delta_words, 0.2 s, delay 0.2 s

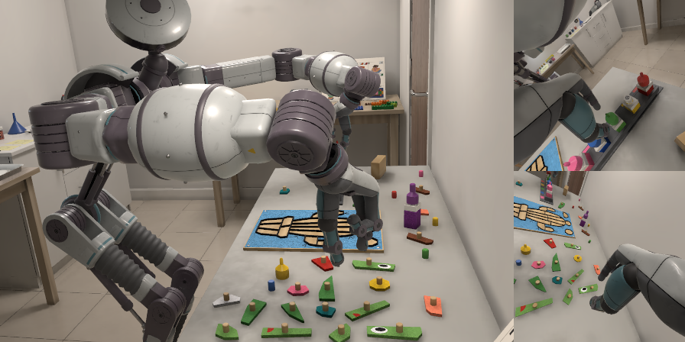R 124 363 732, 0 100 0, 76 0 64, 25, tips 21 26 154, 23 89 155, 9 54 93. L 222 420 1591, 0 100 -1, 83 0 -56, 23, tips 25 -29 153, 22 -89 154, 9 -55 83. Base. Camera 557, -2 29 96, 100 8 0

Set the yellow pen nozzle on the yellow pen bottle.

R down 1 near 1t500500500i501500500m500500500 L left 34 up 28 near 95 ccw 19 open 2t497502500i500500500m500500509 B500500500
